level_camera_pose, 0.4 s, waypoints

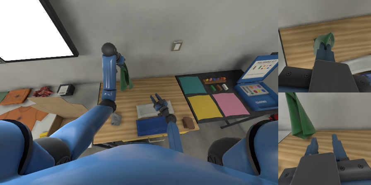R 122 651 401, -41 12 90, 91 0 41, 37. L -138 483 578, 11 87 48, 97 0 -22, 4. Base. Head 0 56. Camera 1662, 0 83 56, 100 0 0
R531663350459512590591500541037 L466621394511587548597500478004 B500500500 E500500

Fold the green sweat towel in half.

R531662352463512592593500537037 L476608393512575565598501481001
